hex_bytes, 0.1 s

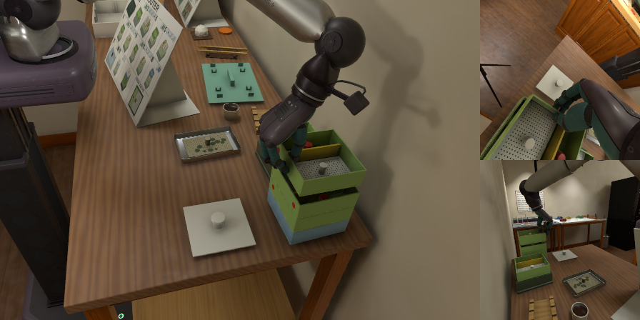R 117 458 506, 23 97 8, -92 24 -31, 0, tips 15 39 124, 23 52 125, 6 52 125, -10 41 57, -22 41 52. Base. Camera 625, 4 67 74, 100 -6 0

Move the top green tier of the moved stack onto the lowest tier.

7047CB7D98287FF804FFF800800800800800800800800800800800800800800800800800800
